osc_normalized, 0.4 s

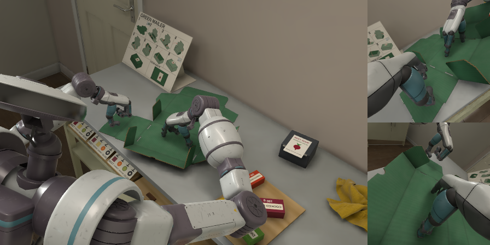R 757 -30 17, 0 1 -100, 14 99 1, 84, tips 20 -14 152, 20 127 153, 9 54 91. L 722 211 47, -4 -19 -98, -86 51 -6, 2, tips 24 -29 133, 30 -52 80, 7 -50 80. Base. Camera -271 -556 1059, 70 34 -63, 45 -89 2

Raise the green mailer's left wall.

[0.000, 0.000, 0.000, 0.000, 0.000, 0.000, -0.35, 0.000, 0.000, 0.000, 0.000, 0.000, 0.000, 0.000, 0.000, 0.000, -0.125, 0.064, -0.019, 0.025, 0.043, 0.235, 0.97, 0.000, 0.000, 0.000, 0.000, 0.000, 0.000, 0.000, 0.000, 0.000, 0.000, 0.000, 0.000]
